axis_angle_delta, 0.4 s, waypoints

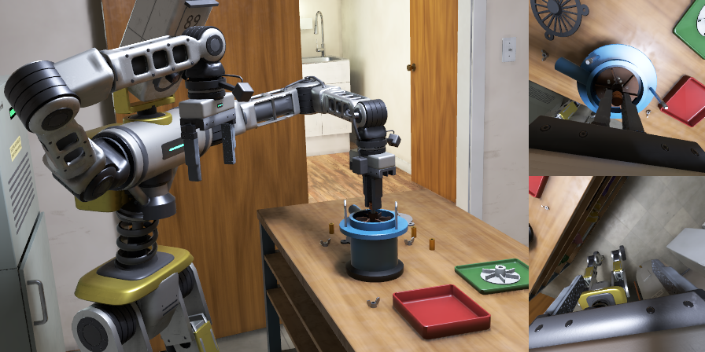R 295 -171 1224, 0 0 -100, 0 -100 0, 110. L 442 282 1030, 0 0 -100, 82 -57 0, 17. Base. Camera 894 -1154 1497, -44 86 -25, 90 44 -6

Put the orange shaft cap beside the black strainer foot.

left position: -0.2 0.3 3.5; gripper: 0.0
base: 0.0 0.0 0.0
